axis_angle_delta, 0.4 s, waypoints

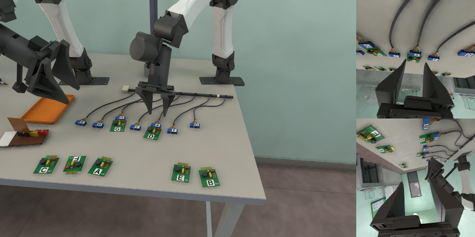R 414 -214 160, 9 81 -58, -99 13 3, 62. L 354 9 49, 48 -14 -86, 31 95 2, 45. Camera 901 11 463, -77 9 -63, 8 100 4

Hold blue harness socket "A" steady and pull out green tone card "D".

right position: 0.0 0.0 0.0
left position: 0.1 0.0 -0.5; rotation: -0.33 -0.90 0.28 0.6
